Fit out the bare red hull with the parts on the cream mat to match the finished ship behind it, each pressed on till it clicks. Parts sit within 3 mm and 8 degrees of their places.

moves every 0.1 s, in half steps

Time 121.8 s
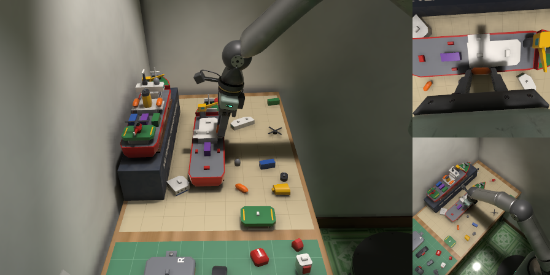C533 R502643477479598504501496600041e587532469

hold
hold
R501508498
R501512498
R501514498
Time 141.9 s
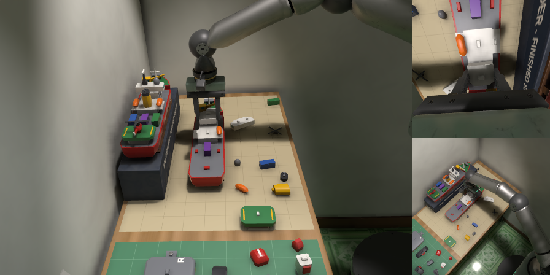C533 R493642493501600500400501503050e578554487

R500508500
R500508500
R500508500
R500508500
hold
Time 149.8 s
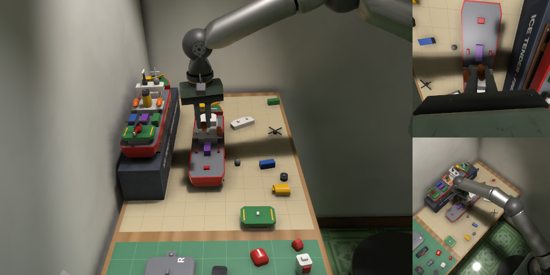C533 R489634471501600499400500491015e576552477

R471526549502526501500
R488538521500510500500
R495528506500504500500
hold
hold
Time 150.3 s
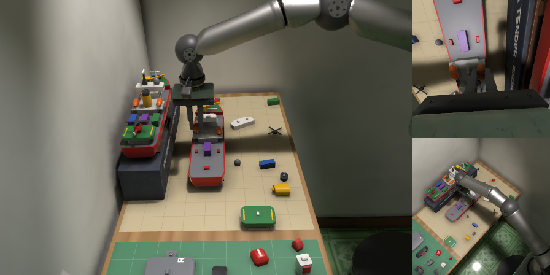C533 R485640478500600499400500504015e573561478

R501500498
hold
R500500500500498500492
R500504500499498502500
R498508499497498503500
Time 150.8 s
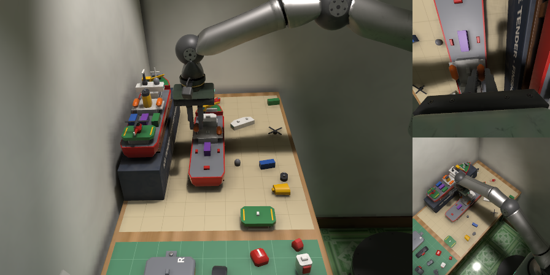C533 R485641478500600499400500503015e573560478

R497508500
R499510502
R500510500
R500508500
R500508500
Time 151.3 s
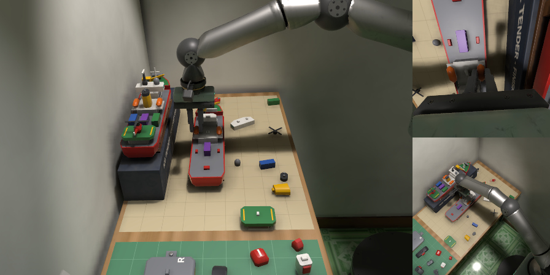C533 R485643478499600498400499503015e573561478

R500508500
hold
hold
R500512500
R500520500
R500526500
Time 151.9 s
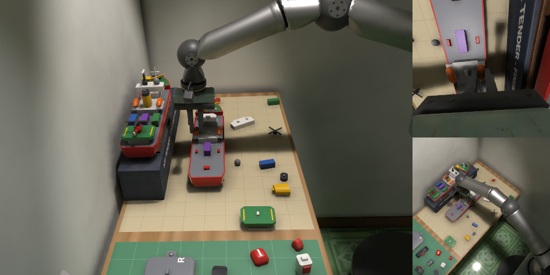C533 R485644478498600498400498503015e573562478

R501530498
R501534498
R501538498
hold
hold
R501524498
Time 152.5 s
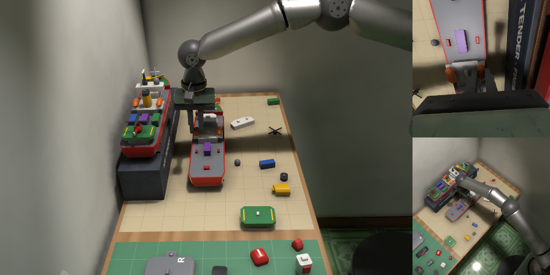C533 R484644478498600498400498503015e573562478

R501510498
R501502498
R501496498
hold
hold
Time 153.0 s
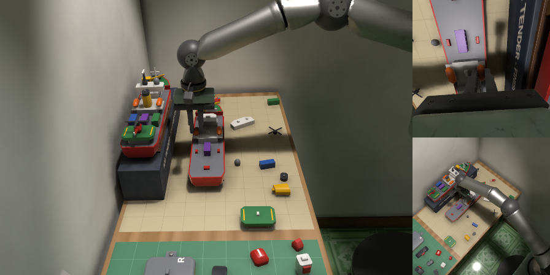C533 R485644478498600499400499503015e573561478

R501496498498500499510
hold
R500496500
hold
hold
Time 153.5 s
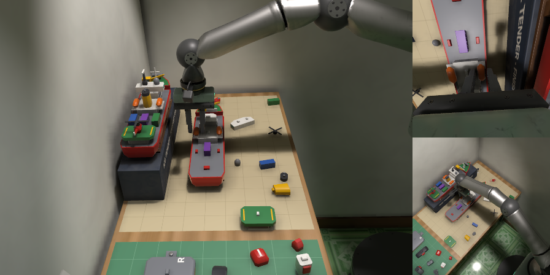C533 R485643478499600498400499503025e573562478

hold
R501474498
R505452494500506497500
R526464475502522488500
R542494454504538480500
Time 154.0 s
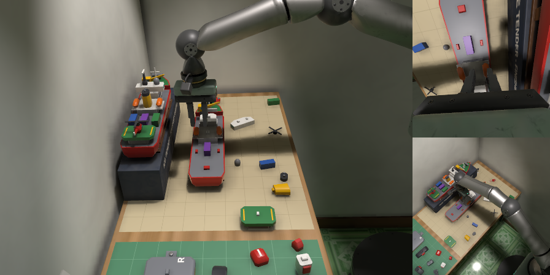C533 R488637474505600498401505515025e574558477

R551510443506546477500
R554518443507548475520
R555522442510548475500
R555522442513548474500
R554520443516548474500
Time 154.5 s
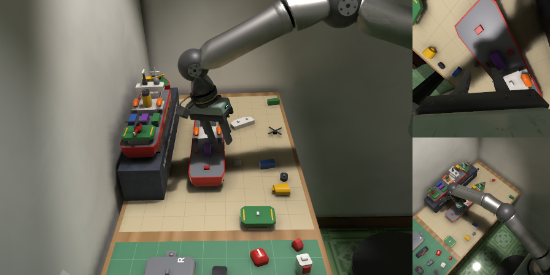C533 R503642458527596501422522558045e573556467

R552520442516546474500
R552522442517546475500
R554520443522546476500
R554520443524544476500
R552520442524542476500
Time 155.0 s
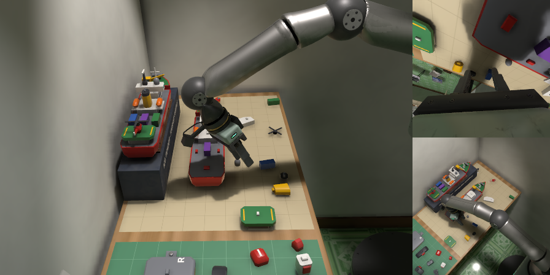C533 R518647442549587503459520589045e571560456

R552520442527542476500
R551518443529540477500
R547516448528536479500
R540514457524528483500
R523508475513516490500
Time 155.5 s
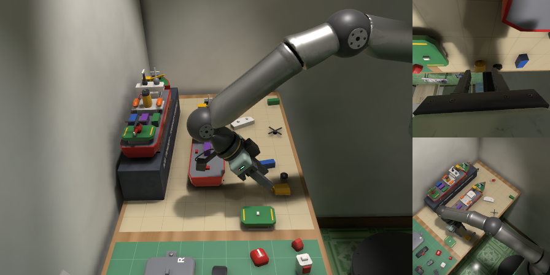C533 R531652429565575505492500600045e571565445

hold
hold
R499502502500500500500
R502504501
R512514502500502500500
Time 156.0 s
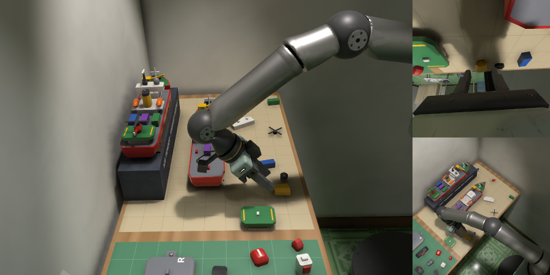C533 R531652429566575504494500600045e570566445

R523526500500504500500
R527530501500504500500
R524528502500502500493
R520522501e500496510
R516516500e498498509
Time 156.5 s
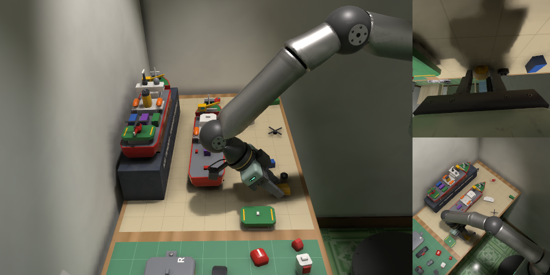C533 R538660429566575503496500600038e571564446

R507508501
hold
hold
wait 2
R500500500500500500495
hold
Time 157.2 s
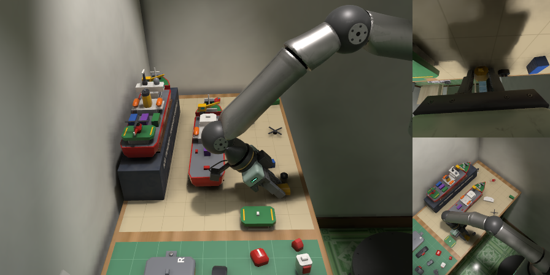C533 R538660429566575503496500600033e571564446

R500500500500500500495
hold
R500500500500500500495
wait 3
R500474500497500500500
R497450500490496502500
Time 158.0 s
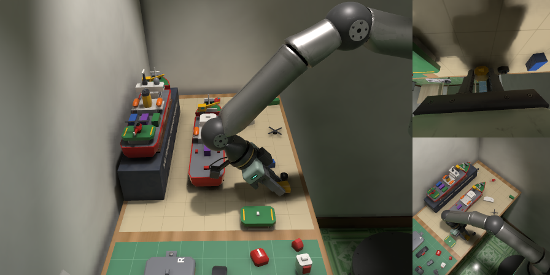C533 R538656429566575502496501600031e571562447

R493456502476488511500
R489476501461480517500
R486488504454478522500
R486496504454476525500
R485498503456476526500
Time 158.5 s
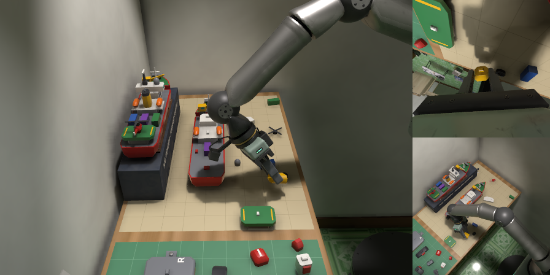C533 R535652430553583483473535589031e575551458

R483498502457476527500
R485498503459474529500
R485496503459474531500
R485496503461474533500
R486496504462476534500
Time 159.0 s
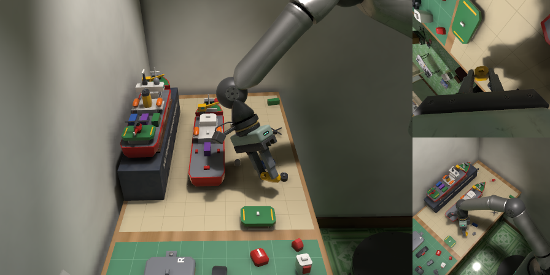C533 R531651431537585463443552564031e578546475

R485496503463476537500
R485494503464474538500
R485496503466476539500
R485494503467476540500
R486492504469476542500
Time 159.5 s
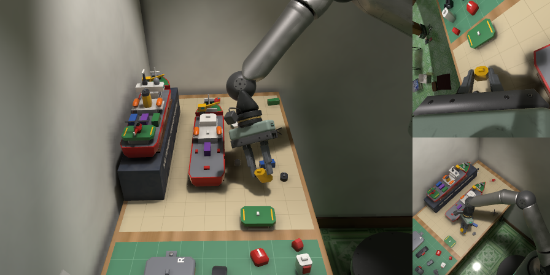C533 R527649431517578439412539526031e583549494

R486494504470478543500
R485498506472480544500
R485502506475482544500
R489518504481486533500
R494532501488492521500
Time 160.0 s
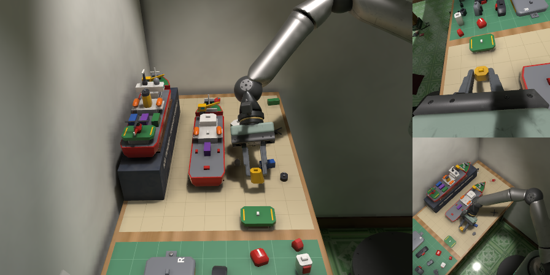C533 R523651433502565424400508505031e588560512

R496526499494496511500
hold
hold
hold
R502510501503502497500
R502520501502502494500
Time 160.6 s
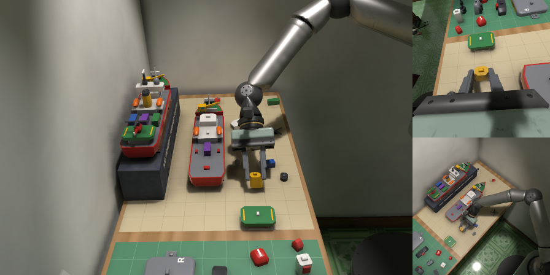C533 R523654433501565424400506504031e587565514

R502520501
R500514503501500498500
R500508500
hold
R500502500
hold
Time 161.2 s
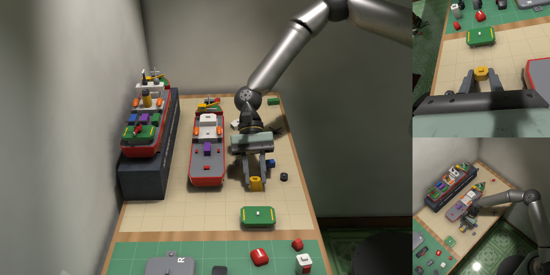C533 R523657433502565424400508504031e586566513

R500502500500500500510
hold
hold
hold
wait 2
R499482520501502498500
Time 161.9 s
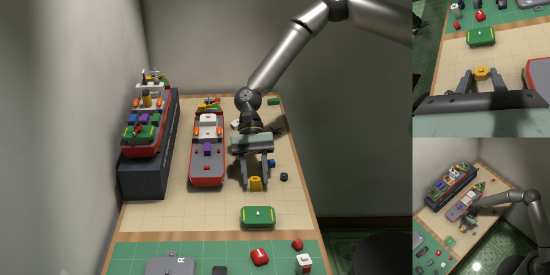C533 R523658433502565424400508504041e586567513

R500466538505506494500
R500468531514516483500
R501482511523528472500
R500490497528534469500
R499494494528536469500
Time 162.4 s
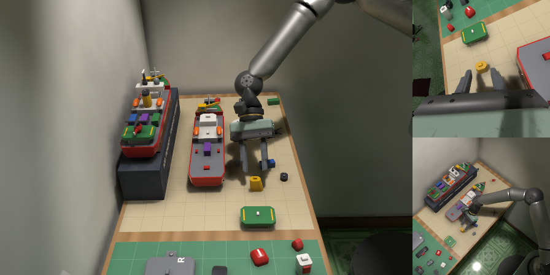C533 R523651438501576435406524526041e588551505

R499496492528538471500
R499496492527540473500
R502496491529542474500
R501496493529544477500
R499494492529544480500
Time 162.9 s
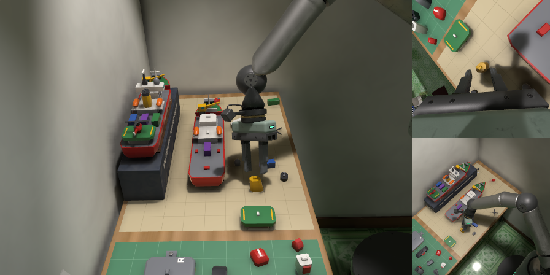C533 R523650436501590457432532566041e586537482

R499496494528546481500
R501496493528546484500
R501494493528546487494
R499492492529548490500
R499494494529548493500
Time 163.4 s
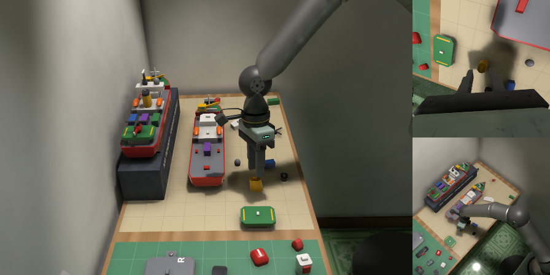C533 R523649434500598482473517595035e588530458

R501494493528548494500
R501494493525546497500
R500496497516528500500
hold
R499500502
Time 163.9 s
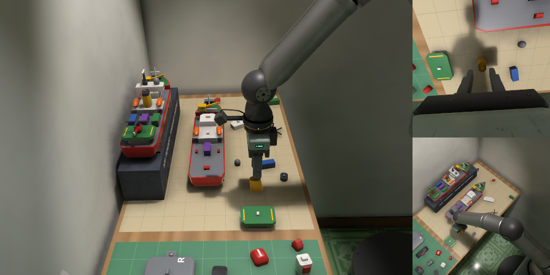C533 R523647433500600500504500600035e591529444

hold
hold
hold
R502520501501500498500
R502538504
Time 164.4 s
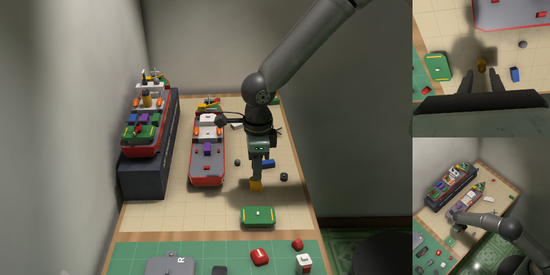C533 R523650433501600500504500600035e590530444

R500544503
R502538501500500500493
R500532500
R500524500
R500512500
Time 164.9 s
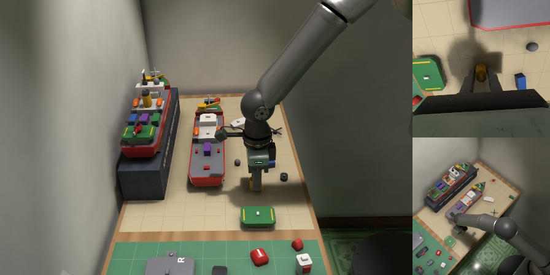C533 R523659434501600500504500600028e586536443

hold
R500500500
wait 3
R500500500500500500495
hold
R500500500500500500495
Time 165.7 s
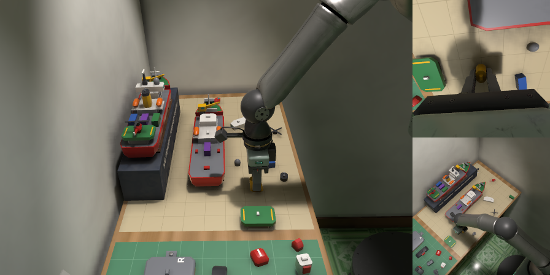C533 R523659434501600500504500600023e585536443

hold
R500500500500500500495
hold
R500500500500500500495
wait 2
R499472502
R495446506500494500500
R484446523500476500500
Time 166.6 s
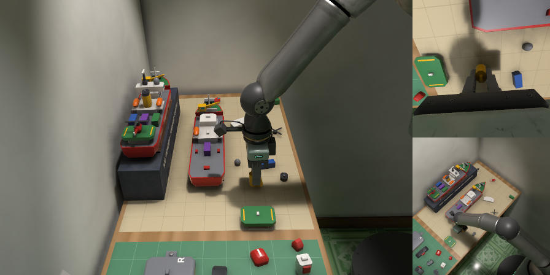C533 R523653434500600500502500600020e588533444

R470460543500456500500
R464470554500446500500
R463474555500444500500
R463478555500444500500
R463478555500444500500
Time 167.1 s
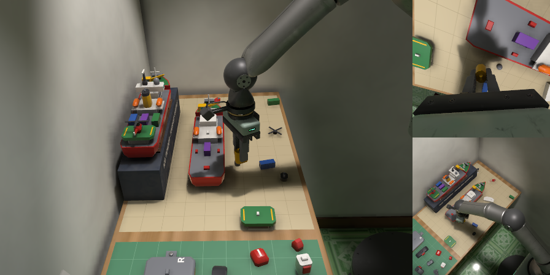C533 R513644448500600500455500589020e586533456

R464478554500444500500
R462478554500444500500
R463478555500444500500
R463478555500444500500
R463478555500444500500
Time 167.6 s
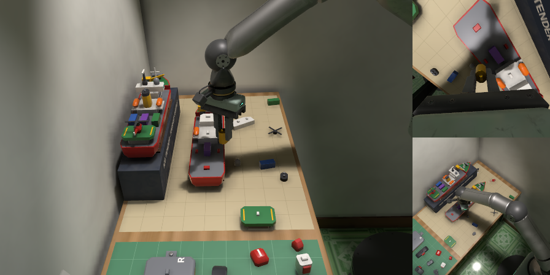C533 R504639461501600500418500557020e583538469

R463478555500444500500
R463480555500444500500
R466486552500448500500
R475510537500462500500
R486530520500478503500
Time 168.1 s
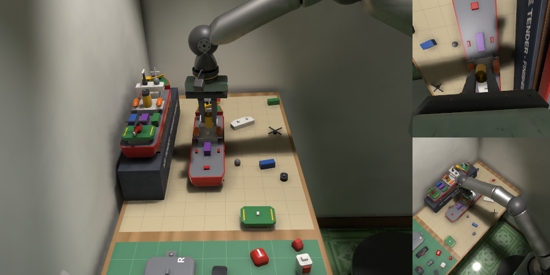C533 R494634476501600500400501510020e579547477

R494524508
R499508502500498500500
R500500500
hold
R500500500500500500490
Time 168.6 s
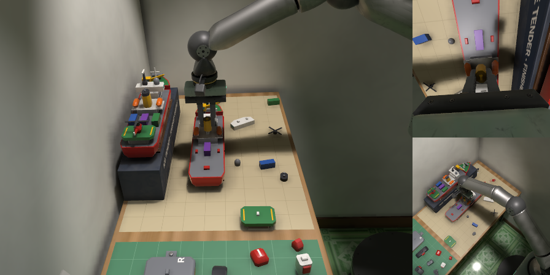C533 R493638477500600500400500503020e578549478

R500504500
R497510500500498500500
R499512502
R500510500
R500508500
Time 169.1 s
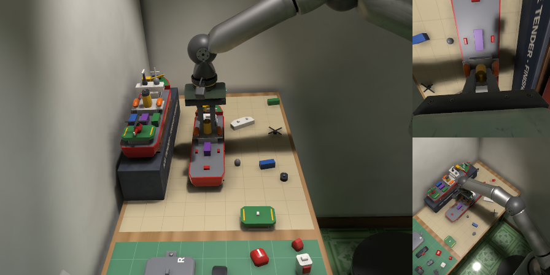C533 R493640477500600500400500502020e577550478

R500508500
R500508500
R500506500
R500504500
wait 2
R500510500
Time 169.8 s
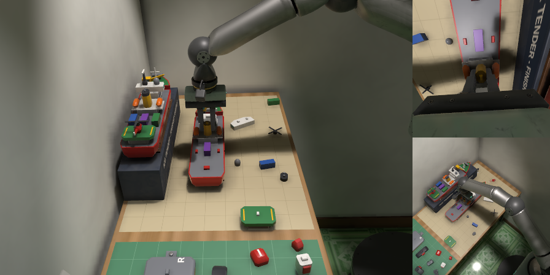C533 R493642477500600500400500502020e577550478

R500518500
R500526500
R500532500
R500534500
R500538500
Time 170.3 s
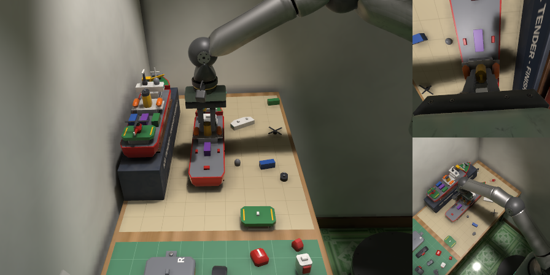C533 R493642477500600501400500502020e577551478

hold
hold
R500524500
R500510500
R500502500
R500496500
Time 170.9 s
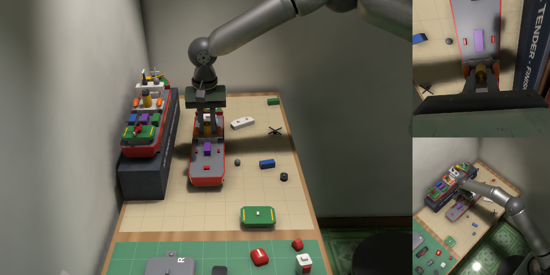C533 R493642477500600501400500502020e577551478

R500494500
hold
hold
R500494500500500500510
hold
hold
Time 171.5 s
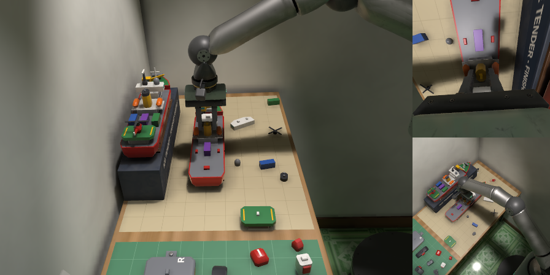C533 R493641477500600501400500502030e577550478

hold
hold
hold
R501472498
R511446493
R541454471500502500500
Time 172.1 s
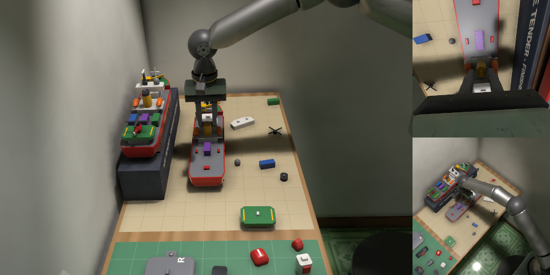C533 R494635477500600501400500502030e579546478

R571478450500506500500
R586492438500508500500
R592498438500508500503
R592500438498508499500
R590500436498506499500
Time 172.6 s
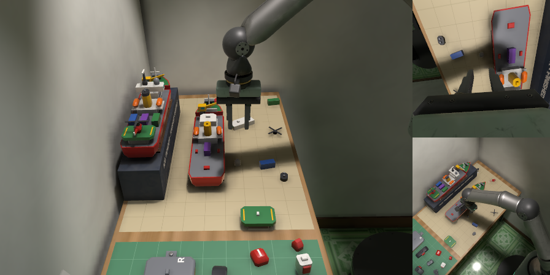C533 R517632461499600500400499509033e593526472

R590508436500506497500
R587518440501508498500
R577540446500506500500
R565560455498504499500
R546572468498504499500
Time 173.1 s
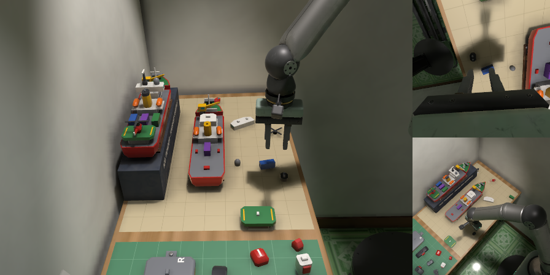C533 R537639447499600501401499515033e600518464

R530568478
R516542490
R504512498
hold
hold
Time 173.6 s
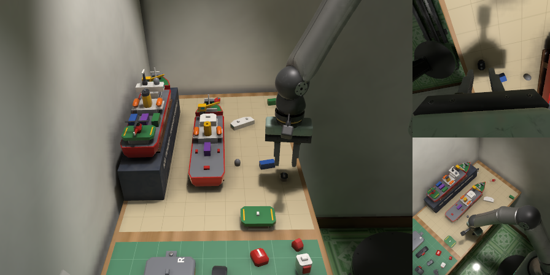C533 R543650443500600500401500516033e597521462

R500518500500502500500
R500538500
R500544500
R500538500500500500493
R500528500
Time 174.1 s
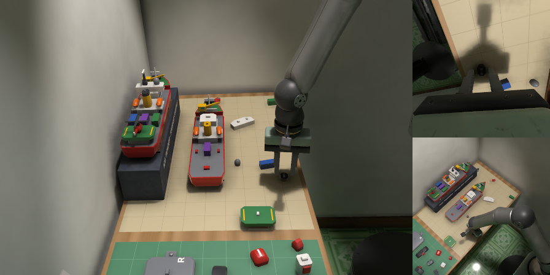C533 R543659443500600500401500517026e592526461

R500522500
R500512500
hold
hold
R500500500500500500495
hold
